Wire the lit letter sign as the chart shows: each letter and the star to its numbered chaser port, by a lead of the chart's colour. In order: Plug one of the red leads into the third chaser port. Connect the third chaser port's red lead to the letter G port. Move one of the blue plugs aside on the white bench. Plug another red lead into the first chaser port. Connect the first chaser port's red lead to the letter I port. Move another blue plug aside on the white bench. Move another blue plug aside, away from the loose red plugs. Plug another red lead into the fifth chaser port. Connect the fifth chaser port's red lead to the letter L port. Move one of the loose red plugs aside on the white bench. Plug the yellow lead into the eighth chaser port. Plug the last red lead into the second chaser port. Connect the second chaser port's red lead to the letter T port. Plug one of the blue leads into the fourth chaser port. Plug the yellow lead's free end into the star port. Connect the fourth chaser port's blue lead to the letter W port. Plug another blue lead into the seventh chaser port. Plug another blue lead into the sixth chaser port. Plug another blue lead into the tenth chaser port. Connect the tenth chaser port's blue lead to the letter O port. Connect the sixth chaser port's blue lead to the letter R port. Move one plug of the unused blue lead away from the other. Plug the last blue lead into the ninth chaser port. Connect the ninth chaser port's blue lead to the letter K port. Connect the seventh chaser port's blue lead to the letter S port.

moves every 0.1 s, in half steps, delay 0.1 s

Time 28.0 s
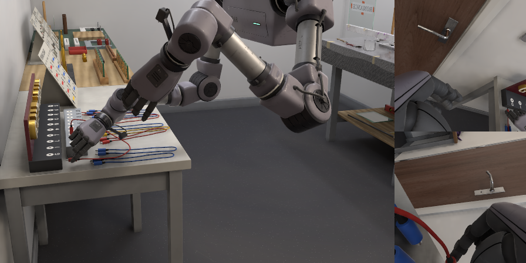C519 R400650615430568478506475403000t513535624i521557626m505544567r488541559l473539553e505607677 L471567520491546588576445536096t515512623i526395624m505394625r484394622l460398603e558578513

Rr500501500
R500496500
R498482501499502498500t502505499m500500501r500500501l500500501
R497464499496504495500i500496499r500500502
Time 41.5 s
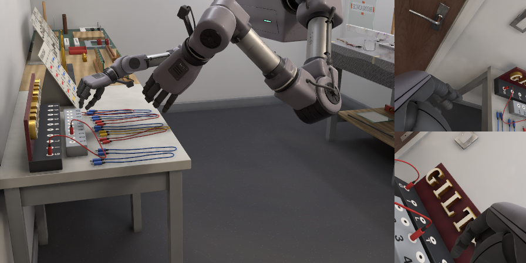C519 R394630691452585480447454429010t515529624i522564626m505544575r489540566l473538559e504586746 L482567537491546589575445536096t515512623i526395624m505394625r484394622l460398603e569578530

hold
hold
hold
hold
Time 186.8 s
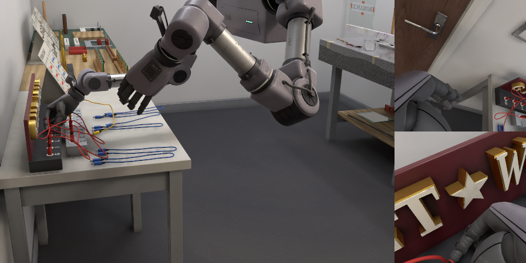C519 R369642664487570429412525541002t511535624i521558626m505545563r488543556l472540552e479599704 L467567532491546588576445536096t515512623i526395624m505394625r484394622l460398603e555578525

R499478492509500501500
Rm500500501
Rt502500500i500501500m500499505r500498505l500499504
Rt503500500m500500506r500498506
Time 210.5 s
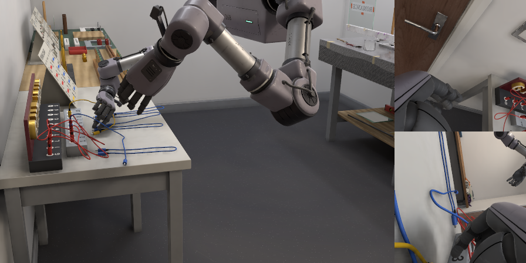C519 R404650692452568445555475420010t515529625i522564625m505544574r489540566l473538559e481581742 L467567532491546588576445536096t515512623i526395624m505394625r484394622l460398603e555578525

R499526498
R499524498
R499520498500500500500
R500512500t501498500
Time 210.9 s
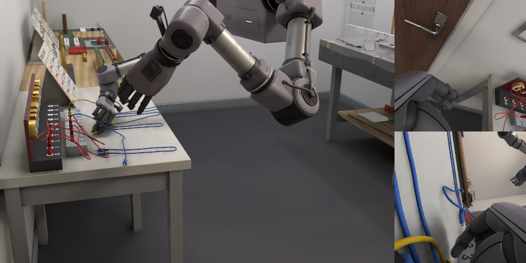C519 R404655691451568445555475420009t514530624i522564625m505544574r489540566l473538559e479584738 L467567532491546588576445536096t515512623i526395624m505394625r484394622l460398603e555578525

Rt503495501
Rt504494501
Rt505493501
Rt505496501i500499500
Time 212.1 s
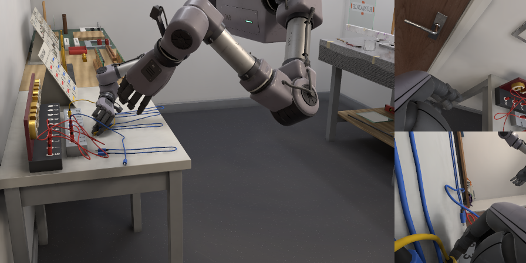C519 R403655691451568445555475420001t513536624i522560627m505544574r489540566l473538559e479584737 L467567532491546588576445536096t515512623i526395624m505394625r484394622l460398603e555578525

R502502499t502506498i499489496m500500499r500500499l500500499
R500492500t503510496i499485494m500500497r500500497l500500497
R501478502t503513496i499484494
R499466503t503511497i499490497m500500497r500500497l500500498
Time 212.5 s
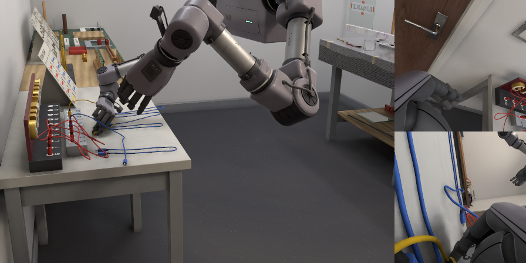C519 R404655691452568445555475420000t513535624i521557626m505544573r489540565l473538558e479584738 L467567532491546588575445536096t515512623i526395624m505394625r484394622l460398603e555578525

R501474502t502507499i499494498m500500497r500500497l500500498
R500488500t502507498m500500497r500500497l500500498
Rm500500497l500501498
Rr500501498
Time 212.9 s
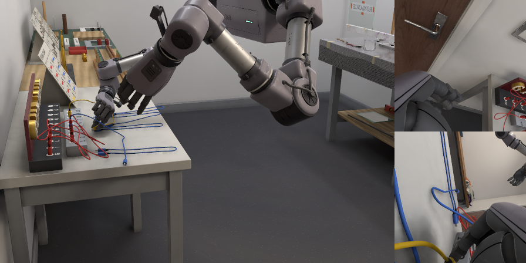C519 R404650692451568445555475420000t513536625i521557627m505544569r489540561l473538555e480581742 L467567532491546588576445536096t515512623i526395624m505394625r484394622l460398603e555578525

hold
R501492497497504497500t502506498r500501500
R499478498495510491500
R498466501492518484500m500500501
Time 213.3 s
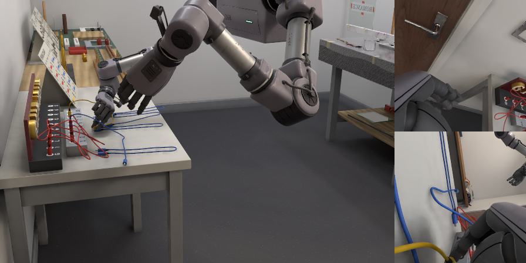C519 R404649691451568445554474420000t513536624i521557627m505544567r488541559l473539554e481581742 L467567532491546588576445536096t515512623i526395624m505394625r484394622l460398603e555578525

R494456500487526477500l500500501
R490450497485532471500
R486446497481538466500
R481448494480542463500
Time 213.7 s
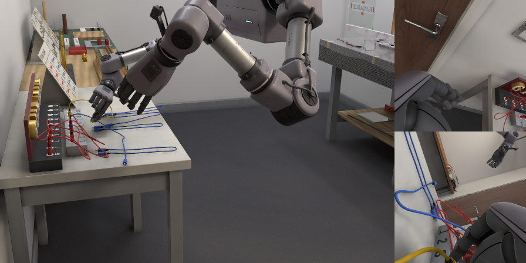C519 R403641691453572448534460415000t513535624i521557627m505544568r488541560l473539555e483575749 L467567532491546588576445536096t515512623i526395624m505394625r484394622l460398603e555578525

R478454493477544461500t502507498
R473460491477544461500t502508498i500492497m500500499l500500499
R469466490477544461500t502509498m500500498r500500499
R466472489479544461500i500491497l500501498
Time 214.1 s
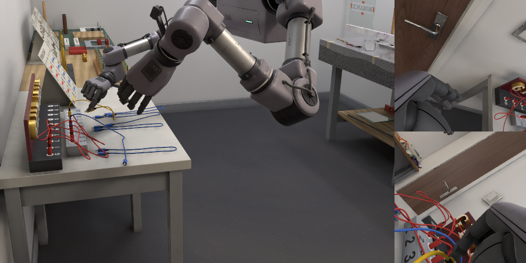C519 R399632690457576451499445416000t513536624i521557627m505544568r488541560l473539555e483568755 L467567532491546588576445536096t515512623i526395624m505394625r484394622l460398603e555578525

R464480490479544461500m500501498r500501498
R466486489481542465500
R468492488485536469500l500500499
R471496490486532473500
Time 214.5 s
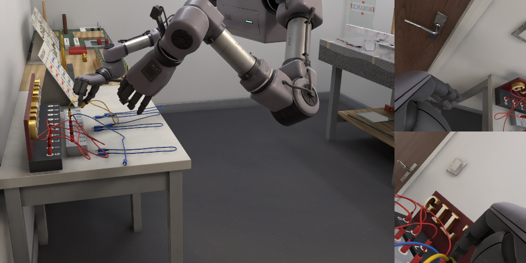C519 R392627688465580451457440432000t513536624i521557627m505544565r488542558l472539553e483566756 L467567532491546588576445536096t515512623i526395624m505394625r484394622l460398603e555578525

R471498490486530473500
R471498491487530475500
R473498491487528477500
R471500490487532475500
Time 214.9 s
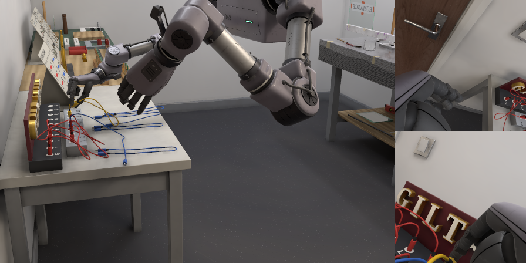C519 R385626686471581450430446453000t513536624i521557627m505545565r488542558l472539552e486574752 L467567532491546588576445536096t515512623i526395624m505394625r484394622l460398603e555578525

R464504490485538469500
R459506487482544464500
R457510488482546462500
R459514487481546460500
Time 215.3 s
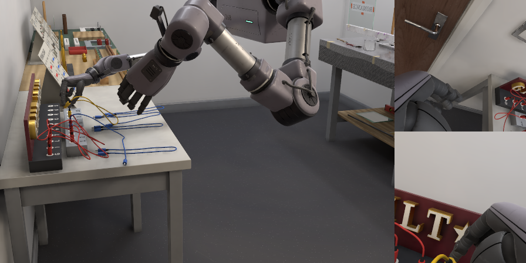C519 R379626683476581446411460479000t513536624i521557627m505545565r488542558l472539552e488586741 L467567532491546588575445536096t515512623i526395624m505394625r484394622l460398603e555578525

R464518488481546460500
R464522490481546460500
R469526492481546460500
R474530493484544461500
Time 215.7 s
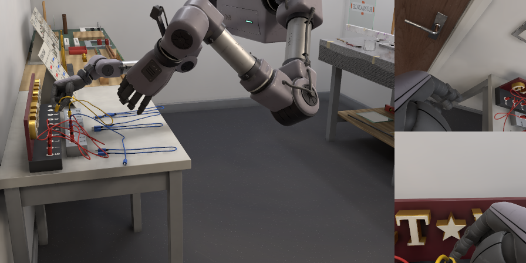C519 R371629681481579441402487514000t513536624i521557627m505545565r488542558l472539552e484593727 L467567532491546588575445536096t515512623i526395624m505394625r484394622l460398603e555578525

R481532494485538465500
R485532495486534469500
R490532497488530473500
R495530498490524478500
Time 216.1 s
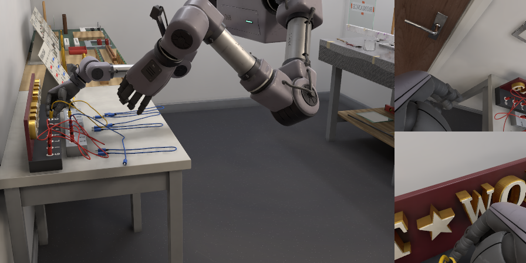C519 R367635679484575436410515541000t513536624i521557627m505545565r488542558l472539552e478596716 L467567532491546588576445536096t515512623i526395624m505394625r484394622l460398603e555578525

R497526499492520484500t501506498i499493498
R498520501495514487500t502505498i500494498m500499501r500499501l500500501
Rt502506498m500499502r500499502l500500502
R500502500
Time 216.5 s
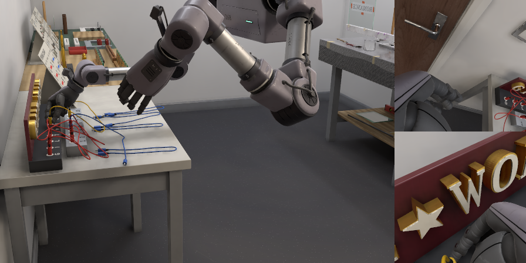C519 R366640679484573434420529552000t512536624i521557627m505544565r488542558l472539552e476596711 L467567532491546588575445536096t515512623i526395624m505394625r484394622l460398603e555578525

hold
hold
hold
hold
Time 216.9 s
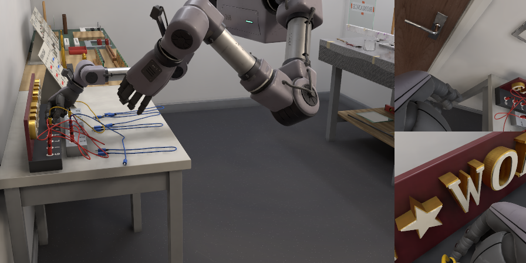C519 R366641679484573434420530553000t512536624i521557626m505544567r488541560l472539554e475596711 L467567532491546588576445536096t515512623i526395624m505394625r484394622l460398603e555578525

R496504500503500501500t502507498i500493498m500500501r500500501l500499501
R496508500504502500500t502509498i499492498m500501500r500500499l500499500
R496510500504502500500i499491497m500500499l500500499
R500510500m500500498
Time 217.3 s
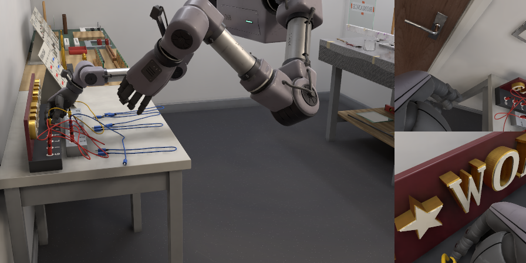C519 R365642679483574435421529554000t512536624i521558627m505544567r488542559l473539554e475596710 L467567532491546588576445536096t515512623i526395624m505394625r484394622l460398603e555578525

R500508500m500500498r500501499l500501499
R500508500l500501499
R500508500
R502508499
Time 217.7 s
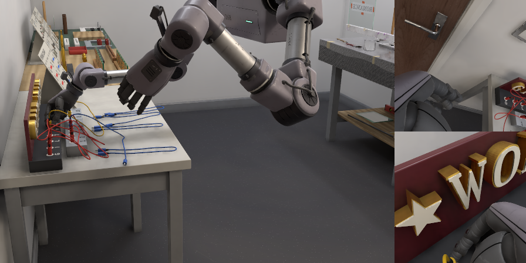C519 R365644679483575436421528554000t512536624i521557626m505544565r488542558l472540553e475596709 L467567532491546588576445536096t515512623i526395624m505394625r484394622l460398603e555578525

R503510501t502510497m500500499r500500499
R504512500t502512496i499490496l500500499
Rt503514496i499488496m500501498r500500498
Rt503515495i499487495
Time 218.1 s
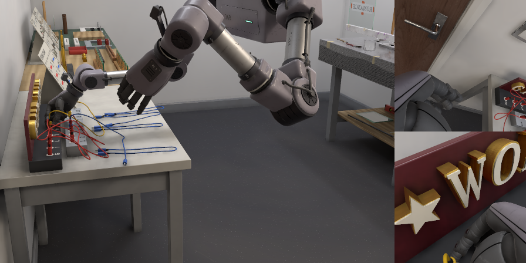C519 R365644679483575436421528554000t512536624i521557626m505544564r488542557l472540552e475597709 L467567532491546588576445536096t515512623i526395624m505394625r484394622l460398603e555578525

Rt504516494i499485494l500500499
Rt504517493i499483493
Rt503513496i499488496
R502506499t501504499i500496499
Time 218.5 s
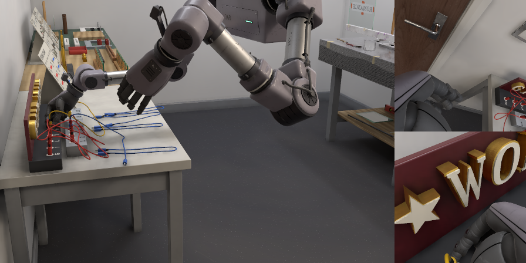C519 R365645679483575436421528554000t512537624i521556626m505545563r488542556l472540551e476597709 L467567532491546588576445536096t515512623i526395624m505394625r484394622l460398603e555578525

R502504499t500499500i500501500l500500501
R502498499
R502488499500500500500t500499500i500501500
R501476497499500509500
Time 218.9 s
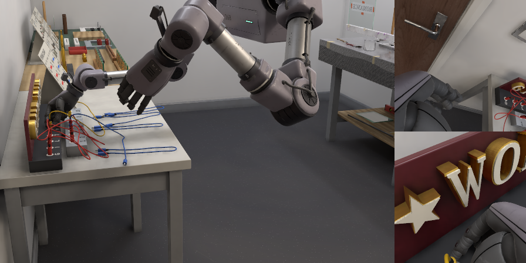C519 R366644679483575436421528554002t511535624i521559627m505545563r488542556l472540552e475597709 L467567532491546588576445536096t515512623i526395624m505394625r484394622l460398603e555578525

R500468496499500515500t500497500i500502499
R502478495500498511500t501496500i500503499
hold
Rt501500500i500502500m500499504r500499504l500499503
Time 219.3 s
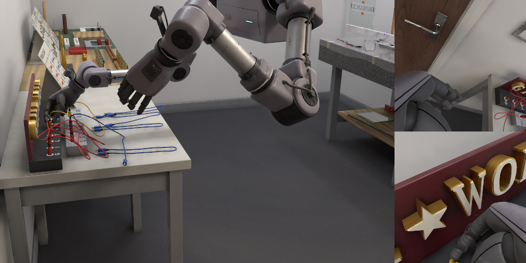C519 R366639678478573436419523554005t512532624i522560626m505545563r488542556l472540552e478597711 L467567532491546588575445536096t515512623i526395624m505394625r484394622l460398603e555578525

Rt502501500m500498507r500499505l500498505
R501500502t503501500i500498500m500499510r500498509l501498507
Rt502504501i499495500
R500498504498502501500i499494500
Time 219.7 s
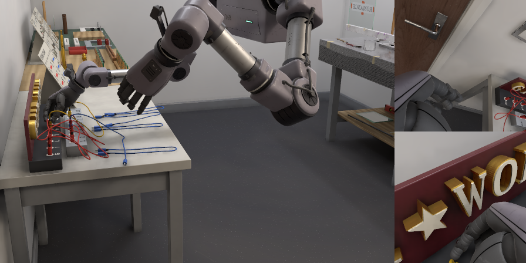C519 R365639678478573436418523553005t514532624i522561626m505543572r489540564l473538558e478597711 L467567532491546588576445536096t515512623i526395624m505394625r484394622l460398603e555578525

Rt501503500i500497500
Rt500502500i500498500m500500501
hold
Rt500502500
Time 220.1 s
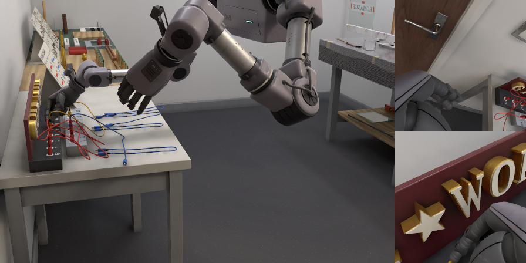C519 R365639679477573435419523554000t515535625i521556626m505544574r489540566l473537560e478597711 L467567532491546588576445536096t515512623i526395624m505394625r484394622l460398603e555578525

R500504500
R502510499t500501499
R504516499t500501499
R508520499
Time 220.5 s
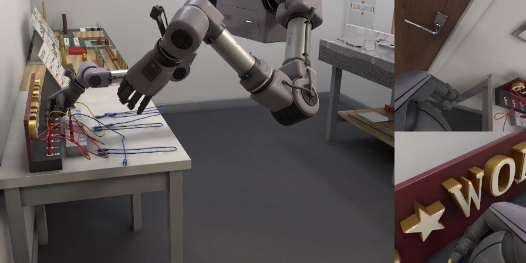C519 R365639679477573435419523554000t515536625i521556626m505544574r489540566l473537560e478597711 L467567532491546588576445536096t515512623i526395624m505394625r484394622l460398603e555578525

R510524498t500502499i500500499
R509524501502500499500t499504499
R504518500
R504516500i500494498
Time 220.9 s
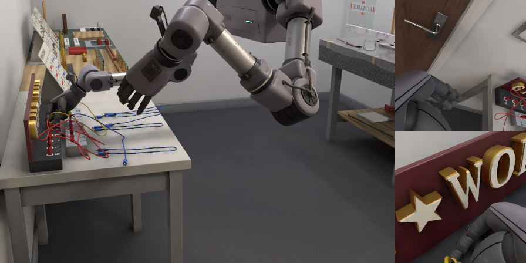C519 R366643678477573435419522554001t515535624i521559626m505544574r489540566l473537560e479598710 L467567532491546588576445536096t515512623i526395624m505394625r484394622l460398603e555578525

R504512500t501508498i499489497m500500498r500500499l500500499
Rt502514496i499483494m500500497r500500497l500500497
Rt502517494i498481492m500500497
Rt502514495i498484493m500500497r500500497l500500497
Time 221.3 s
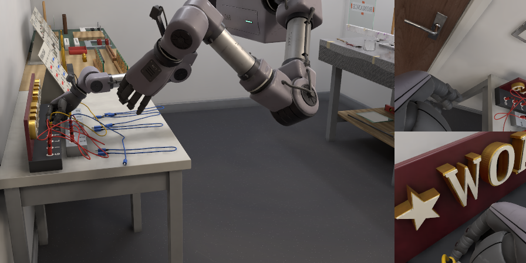C519 R366644679477573435419522554000t514536624i521558626m505544573r489540564l473537558e479598710 L467567532491546588576445536096t515512623i526395624m505394625r484394622l460398603e554578525

Rt502511496i499487495r500500498
R504504499t501504499i499495499m500499500r500500499l500501500
R500500500500500500500t501499500i500501500m500500502r500500502l500500502
R498494501r500500502
R497484499t501499500
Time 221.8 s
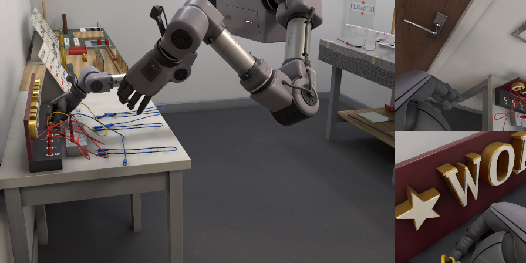C519 R366644679477573435419522554000t514536624i521559626m505543571r489540562l473538556e479598710 L467567532491546588576445536096t515512623i526395624m505394625r484394622l460398603e555578525

R495476498t500499500i500501500
R492474496t500498500i500502500
R495484498499500498500t500497500
hold
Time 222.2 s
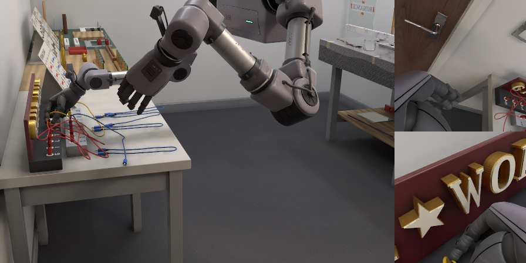C519 R366641678477573435419522554003t514534624i522560626m505544572r489540563l473537557e478598711 L467567532491546588576445536096t515512623i526395624m505394625r484394622l460398603e555578525

Rt501499500m500500501r500500501
Rr500500502l500500501
Rt501501500i500497499m500500502r500500502l500500502
Rt500505500i499494499
R499498498t501506499i500493498
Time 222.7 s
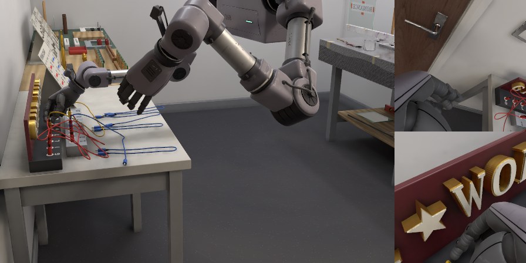C519 R365639678477573435419523554006t515532624i522562626m505544573r489540565l473537558e478597711 L467567532491546588576445536096t515512623i526395624m505394625r484394622l460398603e555578525

Rt501500500i500500501
Rt500501500i500500501
Rt501508497i500493497m500500499r500500499l500500499
Rt502519493i499481491m500500497r500500497l500500497
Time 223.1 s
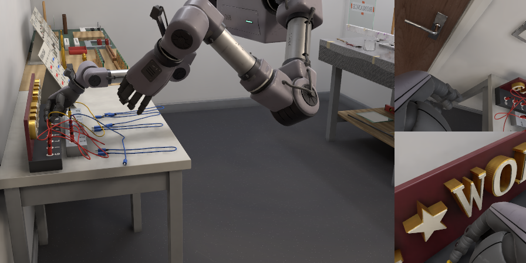C519 R365639678477573435419523554000t515535624i521557626m505544574r489540566l473537559e478597711 L467567532491546588576445536096t515512623i526395624m505394625r484394622l460398603e555578525

R502504499t502521492i498480490
R503510501m500500497r500500497l500500497
R505516502m500500497r500500497
R510520503502498499500t503518493i498483492m500500497l500500498
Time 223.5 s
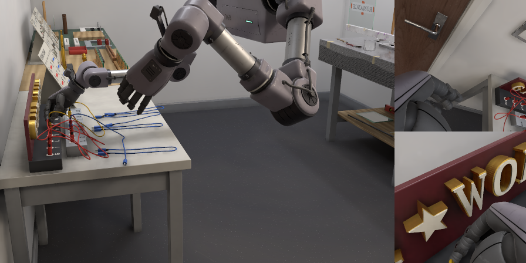C519 R365639678477573435419522554000t514539623i521553624m505544571r489540562l473537556e478597710 L467567532491546588576445536096t515512623i526395624m505394625r484394622l460398603e555578525

R511526502t503517494i499485493m500500497r500500497l500500498
R511530502t503516494i499486494m500500497l500501498
R509528501t503515495i499487495m500500497r500501497l500501498
R511530502t503514495i499488495m500500497l500501498
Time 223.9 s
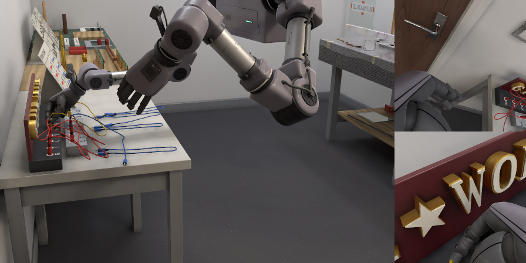C519 R366641678477572435418521553000t514539623i521553624m505544567r489540559l473538554e479598711 L467567532491546588576445536096t515512623i526395624m505394625r484394622l460398603e555578525

R513530501t502513495i499489495m500500497
R513530501t501512496i499491496m500501498r500501499l500501499
Rt501511497
Rt501514496i499489496r500501499l500501499
Ri499489495r500501499
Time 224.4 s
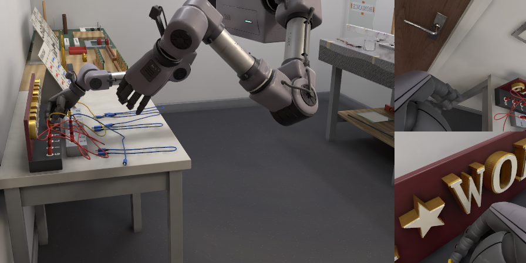C519 R365641678477572435418521553000t515538624i521553624m505545563r488542556l472540551e479598711 L467567532491546588576445536096t515512623i526395624m505394625r484394622l460398603e555578525

R508518499t501510497i499493497m500500502r500500501l500500501
R504504499t500501499i500502499m500499506r500499505l500499504
R505492509t500493500i501510501m500497508r500498508l501498507
R509482520501500497500t500490501i501510502m500499508r500500507l500500506
R507458525504494499500i501508501m500500506r500499505l500499504
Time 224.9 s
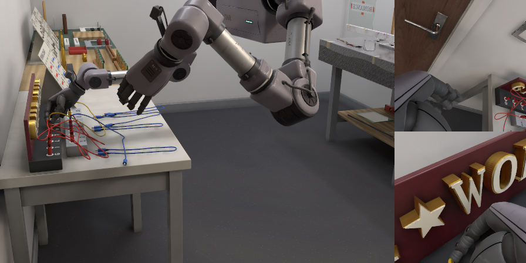C519 R366641679478573435418522553000t515537623i521557624m505543569r488541561l473538555e478597711 L467567531491546588575445536096t515512623i526395624m505394625r484394622l460398603e555578525

R506438521508488497500i500503500m500501503r500499503l500499502
R510430505513476495500t500499500
R519436487521462492500
R527452469524450491500
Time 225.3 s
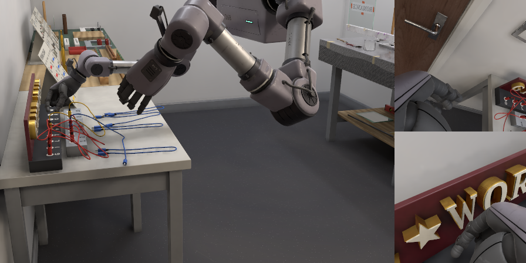C519 R368630683485577438414521547010t515529624i522565625m505543574r489540566l473537559e478594720 L467567532491546588576445536096t515512623i526395624m505394625r484394622l460398603e554578525

R533468462524444491500
R538480458521442494500
R540486458519438495500
R540490458516438496500
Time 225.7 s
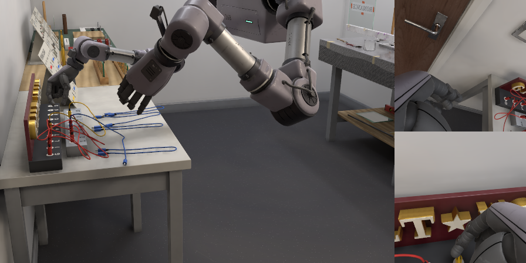C519 R376622676510587451403520516010t515529624i522565625m505543574r489540566l473537559e473591719 L467567532491546588576445536096t515512623i526395624m505394625r484394622l460398603e555578525

R538490458512438498500
R540492458511438500500
R540494458507438502500
R542496457503436503500
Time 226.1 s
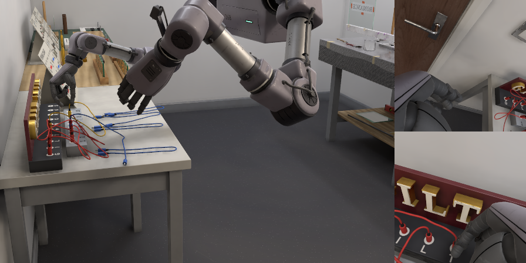C519 R385621668529591470406521475010t515529624i522565625m505543574r489540566l473537559e470591714 L467567532491546588576445536096t515512623i526395624m505394625r484394622l460398603e554578525

R542496459502436506500
R542498459499436509500
R542498459497438510500
R543498461495438508500
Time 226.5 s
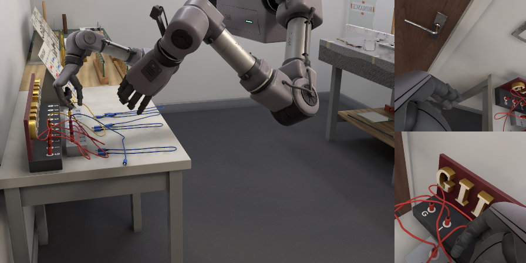C519 R394620660534593486425518436010t515529624i522565625m505543574r489540566l473537559e468592709 L467567532491546588576445536096t515512623i526395624m505394625r484394622l460398603e554578525

R543498461491438512500
R544500463488440513500
R544500464486442514500
R544500464485442516500
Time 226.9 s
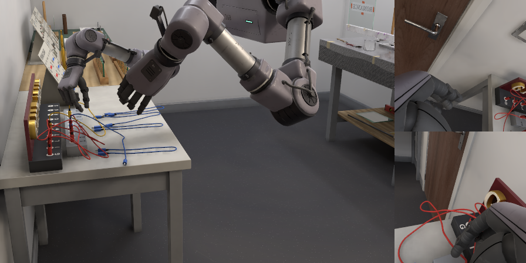C519 R403620652530595496459509409010t515529624i522565625m505543574r489540566l473537559e469594704 L467567532491546588576445536096t515512623i526395624m505394625r484394622l460398603e554578525

R544502464483442517500
R545504466479442518500
R544506469477444519500
R544506469475446520500
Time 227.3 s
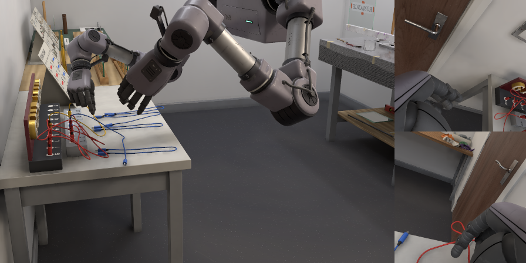C519 R412620645519598494500494400010t515529624i522565625m505543574r489540566l473537559e471596701 L467567532491546588576445536096t515512623i526395624m505394625r484394622l460398603e555578525

R544508469473446520500
R543510471472448521500
R543514473470450522500
R542518474467452521500
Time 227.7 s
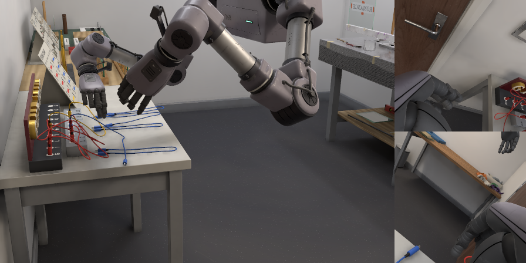C519 R420622638508598481540479411010t515529624i522565625m505543574r489540566l473537559e475598699 L467567532491546588576445536096t515512623i526395624m505394625r484394622l460398603e555578525

R542520474466454523500
R540524475464454524500
R540530475462456525500
R538538475461458523500
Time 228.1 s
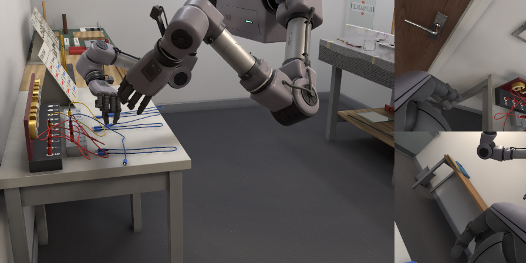C519 R429626632502591460571470436010t515529624i522565625m505543574r489540566l473537559e480601697 L467567532491546588576445536096t515512623i526395624m505394625r484394622l460398603e554578525

R537546478461460523500
R533552479465466521500
R528558483468470518500
R520560486475478513500
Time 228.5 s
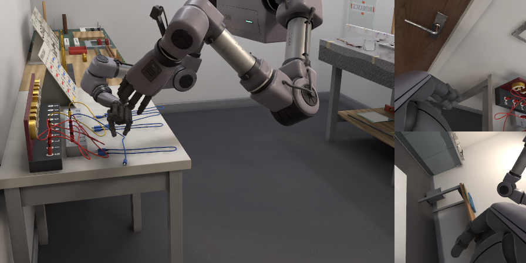C519 R436633627503579439588470464010t515529624i522565625m505543574r489540566l473537559e484603694 L467567532491546588576445536096t515512623i526395624m505394625r484394622l460398603e554578525

R514560491483486511500
R507552495490492508500
R504542499
R500524500
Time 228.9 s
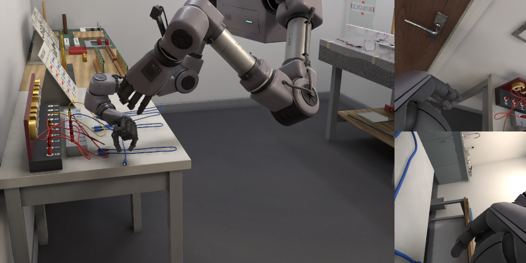C519 R440646623505568427595474483010t515529624i522565625m505543574r489540566l473537559e486603690 L467567532491546588575445536096t515512623i526395624m505394625r484394622l460398603e554578525

R500510500
R500502500500500500500
hold
hold
